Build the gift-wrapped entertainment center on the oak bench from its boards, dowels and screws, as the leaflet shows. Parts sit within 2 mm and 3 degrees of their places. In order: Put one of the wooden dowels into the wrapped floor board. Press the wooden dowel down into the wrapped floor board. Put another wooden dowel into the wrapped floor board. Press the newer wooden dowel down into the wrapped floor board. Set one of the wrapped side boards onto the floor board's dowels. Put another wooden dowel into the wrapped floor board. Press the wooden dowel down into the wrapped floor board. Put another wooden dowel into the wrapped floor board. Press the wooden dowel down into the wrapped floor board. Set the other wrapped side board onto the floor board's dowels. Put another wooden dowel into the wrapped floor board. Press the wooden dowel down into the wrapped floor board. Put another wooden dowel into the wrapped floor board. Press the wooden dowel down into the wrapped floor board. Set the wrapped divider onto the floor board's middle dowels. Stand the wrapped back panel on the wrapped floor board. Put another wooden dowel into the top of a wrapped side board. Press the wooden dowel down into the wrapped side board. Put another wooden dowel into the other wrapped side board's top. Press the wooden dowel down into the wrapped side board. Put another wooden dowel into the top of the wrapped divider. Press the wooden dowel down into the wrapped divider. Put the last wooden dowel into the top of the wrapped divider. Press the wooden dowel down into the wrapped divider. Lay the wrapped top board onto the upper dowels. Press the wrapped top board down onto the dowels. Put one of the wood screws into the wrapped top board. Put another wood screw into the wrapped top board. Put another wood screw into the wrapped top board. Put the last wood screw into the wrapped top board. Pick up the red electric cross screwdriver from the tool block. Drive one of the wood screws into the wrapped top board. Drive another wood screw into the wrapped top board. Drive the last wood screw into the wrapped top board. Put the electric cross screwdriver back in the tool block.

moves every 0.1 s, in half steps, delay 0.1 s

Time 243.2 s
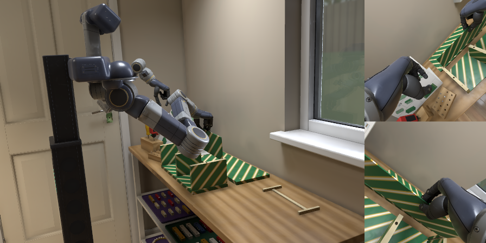C511 R522583626515597518584478550000t516536623i523547625m506545624r490543556l478542551e505569532 L471554679500600500401500486009t515470624i515436625m506456575r490460566l478461559e391551703

R495498497500498500500
R497498497
R497498497500498500500
hold
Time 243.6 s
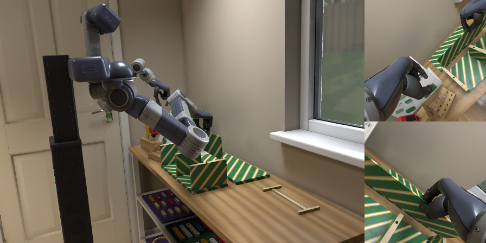C511 R522583626515597517583478551000t516536623i523547625m506545624r490543556l478542551e505569532 L471554679500600500401500486009t515470624i515436625m506456575r490460566l478461559e391551703

hold
R502500500500502500500
R502500500500504500500
R502498500
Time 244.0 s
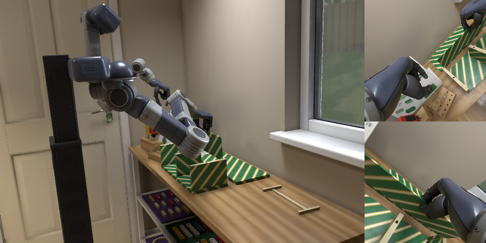C511 R522583626515597517583478551000t516536623i523547625m506545624r490543556l478542551e505569532 L471554679500600500401500486009t515470624i515436625m506456575r490460566l478461559e391551703

R500498500
R496498499500498498500
hold
hold
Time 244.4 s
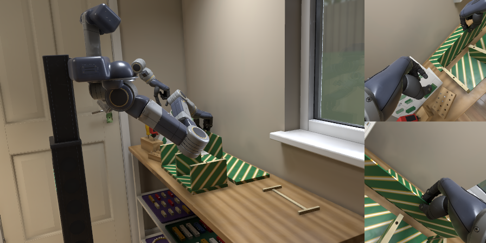C511 R522583627516597517583478551000t516536623i523547625m506545624r490543556l478542551e505569532 L471554679500600500401500486009t515470624i515436625m506456575r490460566l478461559e391551703

hold
R504506501497500507500
R509516502494500510500
R505528503496500507500e500498502
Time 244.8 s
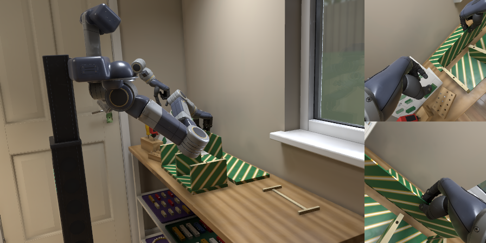C511 R522584627514598516584480551000t516536623i523547625m506545624r490543556l478542551e505569533 L471554679500600500401500486009t515470624i515436625m506456575r490460566l478461559e391551703

R500538500497500503500
R499548496
R497554497
R498556499
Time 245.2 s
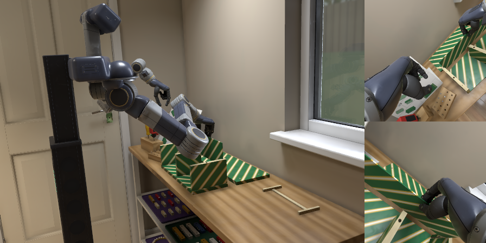C511 R523592627511599512584484552000t516536623i523547625m506545624r490543556l478542551e503571532 L471554679500600500401500486009t515470624i515436625m506456575r490460566l478461559e391551703

R500554498e482518486
R499546496e487514487
R499536496e487514491
R500526498e490510494
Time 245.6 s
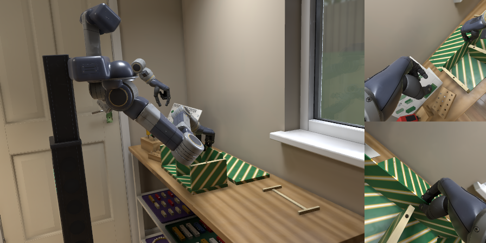C511 R523604627511599513584484552000t516536623i523547625m506545624r490543556l478542551e499575530 L471554679500600500401500486009t515470624i515436625m506456575r490460566l478461559e391551703

R500516498
R498510499
R500506498
R499502496
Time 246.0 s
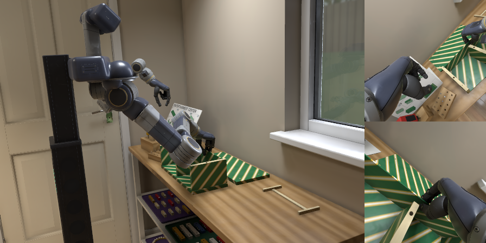C511 R523609627511599512584484552000t516536623i523547625m506545624r490543556l478542551e497577529 L471554679500600500401500486009t515470624i515436625m506456575r490460566l478461559e391551703

hold
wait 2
Rt500526489i495485492m498485489
R500500498t500501500i500499500m500499500
Rt500499500i500501500m500501500
